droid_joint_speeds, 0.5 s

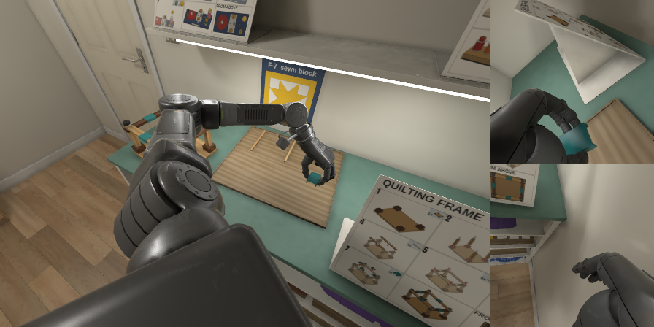R joints 119 101 -112 137 -105 82 -133, 277 -376 204, -25 5 -97, 95 -16 -26, 96, tips 15 -12 123, 21 106 124, 4 106 125, -13 107 122, -28 104 102. L joints 44 75 -51 100 108 -55 -50, 420 333 123, 3 -5 -100, -49 87 -6, 28, tips 15 -24 124, 24 -67 126, 6 -68 124, -9 -41 58, -21 -40 52. Torso joints 365. Base. Head 62 46. Camera 29 71 619, 32 62 -72, 88 -47 0

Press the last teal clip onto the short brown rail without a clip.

[0.00, 0.00, 0.00, 0.00, 0.00, 0.00, 0.00, 0.00, 0.000, 0.000, 0.000, 0.000, 0.000, 0.000, 0.000, 0.000, 0.000, 0.000, 0.000, 0.000, 0.000, 0.000, 0.000, -0.17, 0.54, 0.00, 0.29, 0.06, 0.56, 0.52, 0.86, -0.002, -0.002, 0.000, 0.000, 0.000, 0.000, 0.000, 0.000, 0.000, -0.001, -0.004, -0.003, -0.001, -0.003, -0.003, 0.000, 0.000, 0.000, 0.000, 0.00, 0.00]
